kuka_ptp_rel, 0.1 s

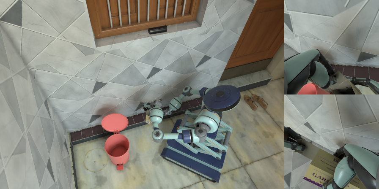R joints 52 24 -100 81 -78 -44 -124, 565 68 468, 23 96 13, 97 -23 -4, 59, tips 15 10 124, 21 84 125, 4 84 125, -13 86 122. L joints 80 29 -81 101 47 -80 67, 600 63 581, 1 0 -100, -100 8 -1, 0, tips 15 -38 124, 20 -51 125, 4 -52 124, -13 -51 122. Torso joints 14. Camera 150 1110 2301, 27 -55 -79, -89 -45 1

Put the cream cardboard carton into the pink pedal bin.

R: SET_thumb({thumb_x 0.0, thumb_y -4.1, thumb_z 0.0})
R: SET_index({index_x 0.0, index_y 2.0, index_z 0.0})
R: SET_middle({middle_x 0.0, middle_y 2.1, middle_z 0.1})
R: SET_ring({ring_x 0.1, ring_y 1.7, ring_z 0.1})
